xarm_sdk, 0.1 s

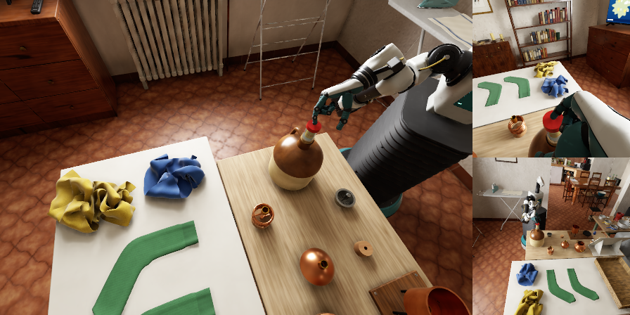R 559 -430 311, 64 21 -74, 33 -95 1, 37, tips 15 11 125, 15 82 125, 6 44 74, -10 40 66, -21 39 60. Base. Camera 1082 -454 794, -47 -24 -85, -53 85 5
arm.set_servo_cartesian([559.2, -430.3, 311.4, 179.0, -42.1, 19.8])
arm.set_gripper_position(329)
arm.move_thumb(15.2, 10.7, 124.6)
arm.move_index(14.6, 82.1, 125.1)
arm.move_middle(6.3, 43.7, 73.9)
arm.move_ring(-9.8, 39.7, 65.9)
arm.move_little(-21.0, 39.1, 59.7)
base.move(0.0, 0.0, 0.0)

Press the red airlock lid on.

arm.set_servo_cartesian([559.6, -432.4, 324.0, 179.8, -41.9, 19.2])
arm.set_gripper_position(319)
arm.move_thumb(15.2, 10.8, 124.6)
arm.move_index(12.4, 79.6, 124.7)
arm.move_middle(6.3, 43.7, 73.8)
arm.move_ring(-9.8, 39.8, 65.5)
arm.move_little(-21.6, 39.3, 59.4)
base.move(0.1, 0.0, 0.0)
